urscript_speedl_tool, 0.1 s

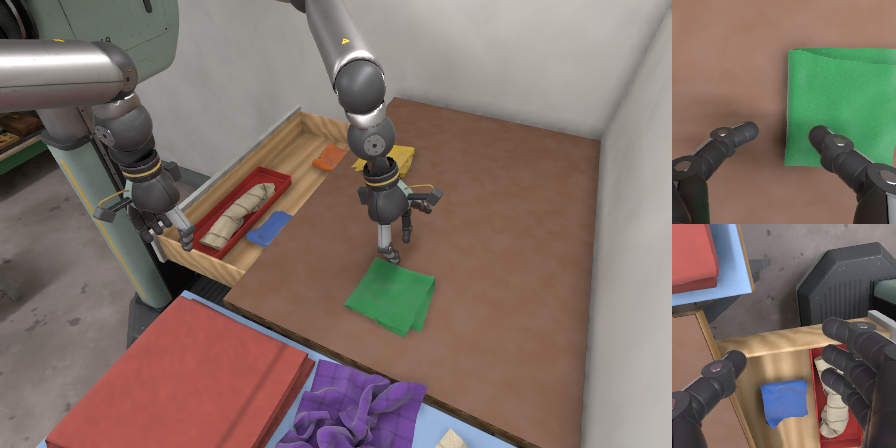R -316 529 516, -1 100 0, -85 -1 53, 60, tips 0 -39 145, 23 38 147, 0 38 147, -23 38 146. L 114 564 515, 27 95 -14, -46 0 -89, 40, tips 0 29 145, 23 -102 129, 0 -28 146, -23 -103 129. Base. Camera 1429, -1 70 71, 100 2 0

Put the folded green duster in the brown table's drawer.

speedl(in_tool([0.000, 0.000, 0.000, 0.00, 0.00, 0.00]), a=5) # right
rq_move(133) # right
set_thumb([0.000, 0.000, 0.000]) # right
set_index([0.000, 0.000, 0.000]) # right
set_middle([0.000, 0.000, 0.000]) # right
set_ring([0.000, 0.000, 0.000]) # right
speedl(in_tool([0.033, 0.027, 0.030, 0.00, 0.00, 0.00]), a=5) # left
rq_move(174) # left
set_thumb([0.000, 0.000, 0.000]) # left
set_index([0.000, 0.000, 0.000]) # left
set_middle([0.000, 0.000, 0.000]) # left
set_ring([0.000, 0.000, 0.000]) # left
set_base([0.000, 0.000, 0.00])
